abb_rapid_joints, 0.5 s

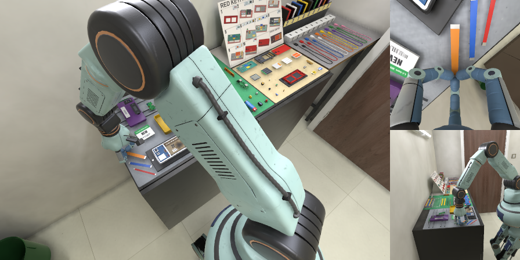R joints -22 34 103 -3 37 -76, 456 192 11, 0 1 -100, -18 98 1, 5, tips 0 -12 132, 10 5 132, -7 4 132. Torso joints 304. Camera 30 169 643, 47 -33 -82, -57 -82 0
MoveAbsJ [-22.1,34.2,103.3,-2.7,36.9,-76.3], vmax, fine, tool0;
g_MoveTo 4.8;
Set_thumb [0.0,-11.9,131.7];
Set_index [10.1,5.4,131.7];
Set_middle [-6.8,3.8,132.1];
Set_torso [303.9];

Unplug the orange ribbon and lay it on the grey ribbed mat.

MoveAbsJ [-22.1,34.3,104.6,-2.8,34.4,-76.0], vmax, fine, tool0;
g_MoveTo 0.0;
Set_thumb [0.0,-7.1,128.4];
Set_index [1.9,0.8,125.6];
Set_middle [1.7,-0.8,125.2];
